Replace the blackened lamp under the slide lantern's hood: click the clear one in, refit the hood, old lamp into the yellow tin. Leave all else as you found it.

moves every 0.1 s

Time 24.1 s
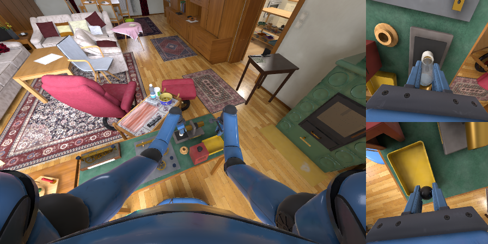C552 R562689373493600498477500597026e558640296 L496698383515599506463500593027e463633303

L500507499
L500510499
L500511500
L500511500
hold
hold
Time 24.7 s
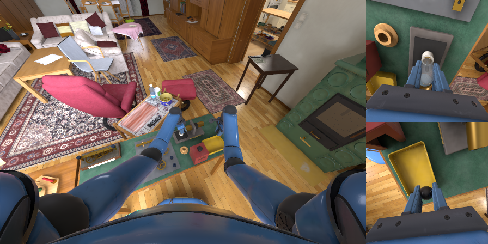C552 R563689374493600499477500597026e558640297 L496698384516599507463500593027e463632305

L500506500
R500501502 L500502500
L500499500
L501497500
hold
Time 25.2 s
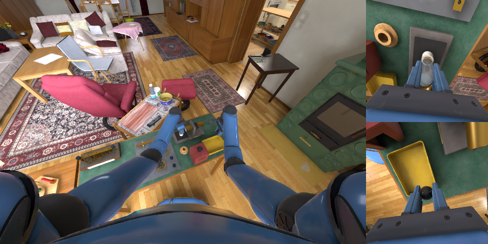C552 R563689373493600498477500597026e558640295 L496698383516599506463500593027e463633303

hold
L501497500500500500519
hold
hold
hold
L499500499
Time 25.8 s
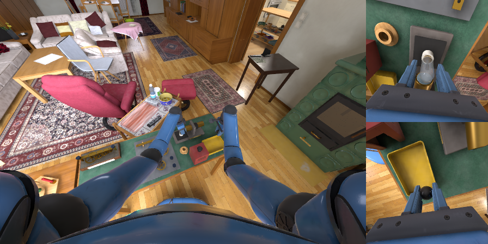C552 R562689373493600498477500597026e558640295 L496697383516599507463500593046e463633303

hold
L499495499
L499486499
L500474498500500500514
L501463495
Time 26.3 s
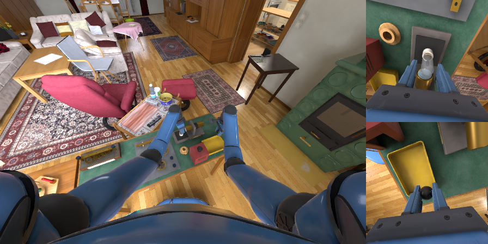C552 R562689373493600498477500597026e558640295 L496691383516599507463500593046e462633302

L506465488500496499500
L513476479501489498500
L518486473502485498500
L521490470502484498500
L522492469502483497500
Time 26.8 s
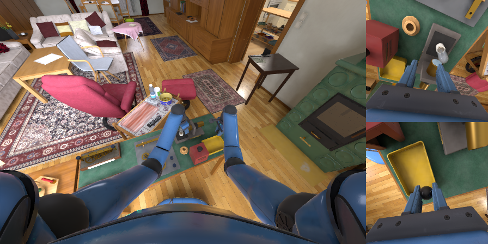C552 R562689373493600498477500597026e558640295 L503678372517598513445499583046e464640292

L522492468503483497500
L521492468503484497500
L521492469502484497500
L521492469502484497500
L522492469502484498500
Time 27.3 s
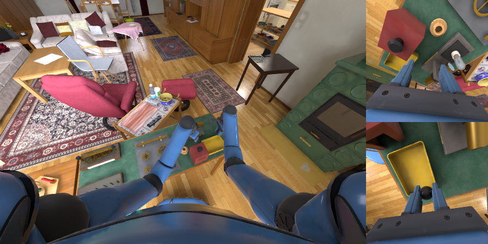C552 R562689373493600498477500597026e558640295 L514674356517596522424498564060e465646278

L521492469502484498500
L520492470502484497500
L517493474502487497500
L513494481501490498500
L508497489500494499500
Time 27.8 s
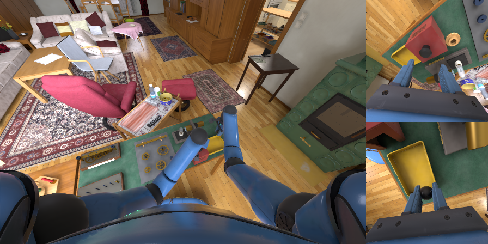C552 R562689373493600498477500597026e558640296 L525670340513594531408500539060e467649270

L503499496500498500500
L500500499
hold
hold
L500507501500500500492
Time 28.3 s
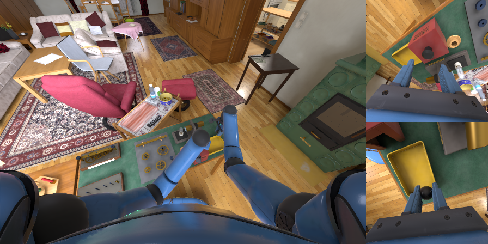C552 R562689373493600498477500597026e558640295 L526669339513594532407500537060e467649269

L501515502
L501523502
L501526503
L500523503
L500517502
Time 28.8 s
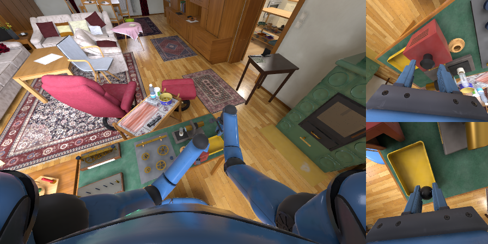C552 R562689373493600498477500597026e558640295 L526680340513594531407500537052e465650267

L501513501
L501511501
L501506501
hold
hold
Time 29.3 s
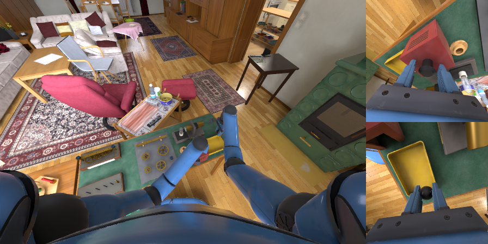C552 R562689373493600498477500597026e558640295 L526686341513594531407500537052e465650267

L500500500500501500460
L500500500500501500460
L499500499500500500460
L500499499501500500460
L500500500500500500490
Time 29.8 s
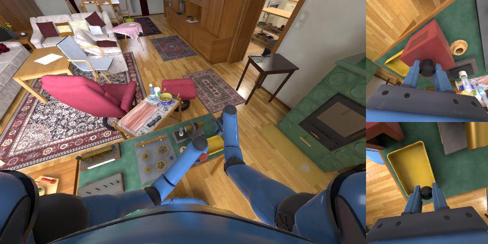C552 R562689373493600498477500597026e558640295 L526686341513594532408500538035e464650267

L500500500500500500490
L500500500500500500490
hold
hold
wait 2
L500490500
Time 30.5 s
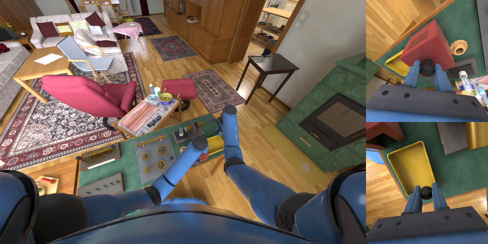C552 R562689373493600498477500597026e558640295 L526686341513594531408500538035e464650267

L500478500
L499463502501500499500
L497453504
L493448511503500498500
L489449519505500497500
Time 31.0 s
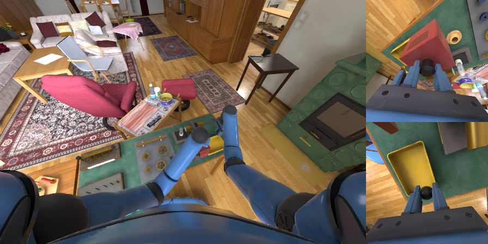C552 R562689373493600498477500597026e558640295 L525666343515593534408501538035e468648272

L484452525506500496500
L481457528506500496500
L477468534504500498500
L473479540502500500500
L470491543502501501500
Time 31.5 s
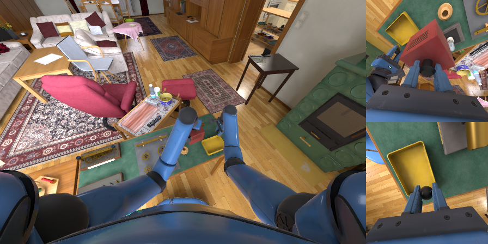C552 R562689373493600498477500597026e558640295 L513646361519589541408502539035e468643284

L469501543501501501500
L468508542497500503500
L470512539494500504500
L477513529493500504500
L484511519495500503500
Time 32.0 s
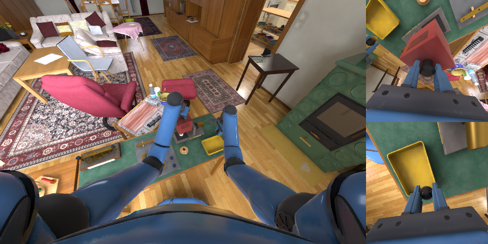C552 R563689373493600498477500597026e558640295 L498651382515593534408500540035e464637297

L492505509497500501500
hold
hold
hold
hold
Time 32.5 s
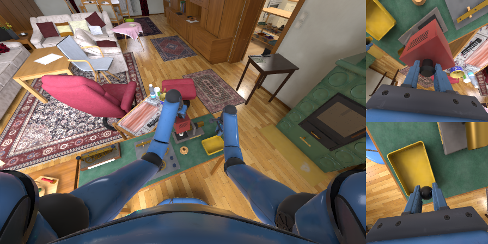C552 R562689373493600498477500597026e558640295 L496652384514594531408501540035e464635300

hold
L500510501500500501500
L500523501
L500536500
L500543499
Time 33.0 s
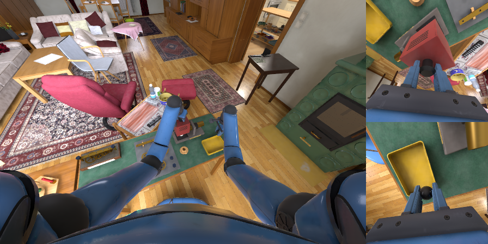C552 R562689373493600498477500597026e558640295 L496662385513594531408500540035e463637297

L500540499
L500531499
L500520499
L499513499
L499508499
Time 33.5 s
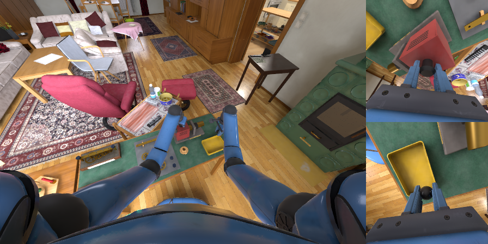C552 R562689373493600498477500597026e558640295 L496678384513594531408500540035e461640293

L500507500
L500504500
hold
hold
L500501500500500500521
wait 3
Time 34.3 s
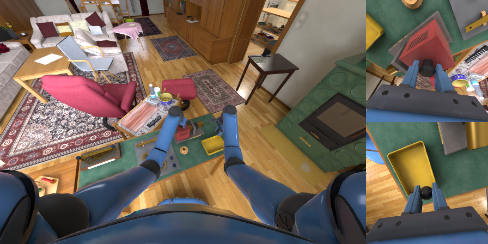C552 R562689373493600498477500597026e558640296 L496680385513594531408500540046e461640293

hold
hold
R499500499501500498500 L499495498
R498502497502499494500 L498487496
R497505495503498490500 L496478492
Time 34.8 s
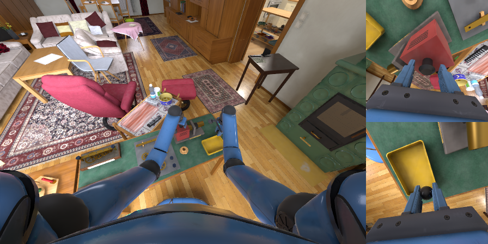C552 R562690373497600500476500597026e557641294 L495678384513594531408500540056e461641292

R496507493504498486500 L492469487
R496507491505498483500 L488466482
R495507491506498482500 L484468478
R495507491506498482500 L485474479
R496507491505497482500 L489481484
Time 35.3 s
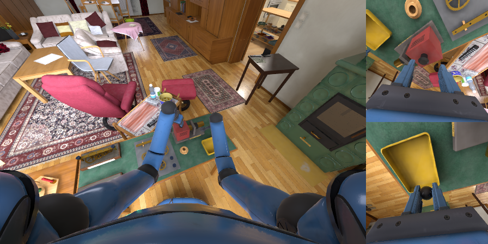C552 R560694369527596509472498596026e550647284 L489661375514594532408500540056e459643289

R496507492505497482500 L494489491
R495507493505497482500 L498496497
R495507492505498483500
R495506492506498483500
R495508493506497484500
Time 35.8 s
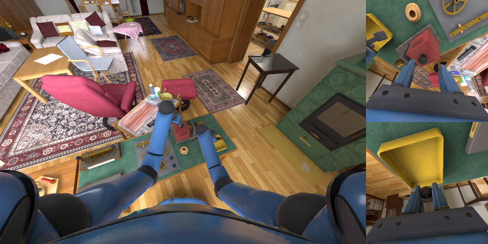C552 R557697364557580520467499594026e545650275 L487659372513594531408500540056e458643288

R495513493504498486500 L499499499
R497520494503499490500
R498527497
R499526499
R499517500 L501500500
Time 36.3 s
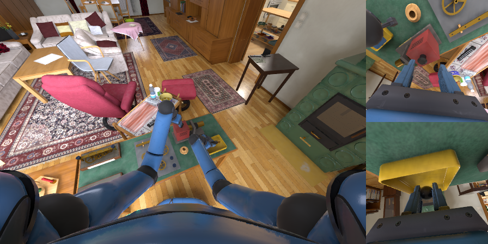C552 R556709362568569525465500594026e543650274 L487658372513594531408500540056e458643288

R500509500
hold
hold
hold
hold
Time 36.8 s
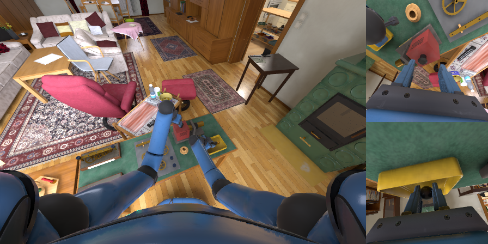C552 R556711362567570525465500594026e543650275 L487658372513594531408500540056e458643288

R500500500500500499519
hold
hold
hold
hold
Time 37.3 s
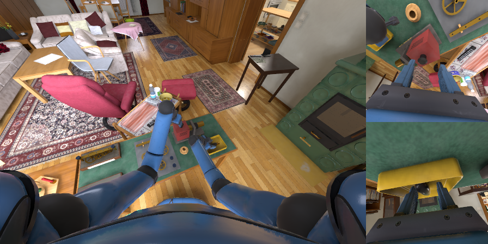C552 R556711362568569525465500594045e543649275 L487658372513594531408500540056e458643288

hold
R500495500
R500486500
R501477498
R502470496
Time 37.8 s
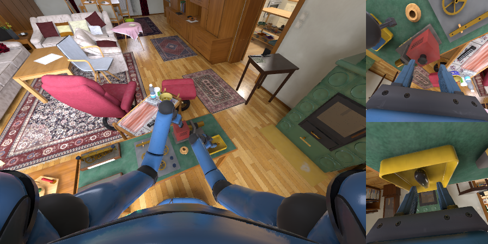C552 R556704362567569525465500594045e543650273 L487659372513594531408500540056e458643288

R506465491500500500500
R510462485
R511466484
R509474487
R506484492
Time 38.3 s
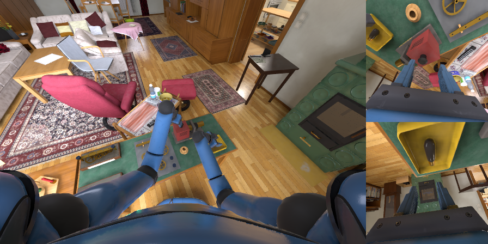C552 R560687355567570526465499594045e547652265 L487658372513594531408500540056e458643288

R503493497
hold
hold
hold
hold
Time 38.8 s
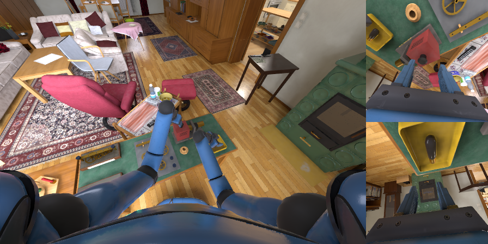C552 R561686355567569525465500594045e547652264 L487659372513594531408500540056e458643288

hold
hold
hold
hold
hold
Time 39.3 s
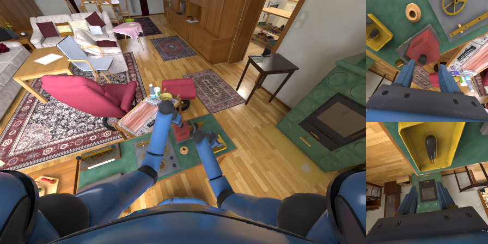C552 R561686355567569525465500594045e547652264 L487659372513594531408500540056e458643288

done
